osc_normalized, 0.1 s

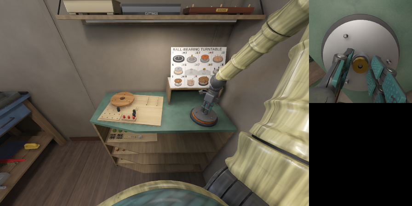R 467 -644 84, 1 0 -100, 22 -98 0, 37. Camera 126 -40 613, 69 -36 -63, -46 -89 0

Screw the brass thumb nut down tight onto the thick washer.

[0.001, 0.000, 0.000, 0.000, 0.000, 0.000, 1.00]
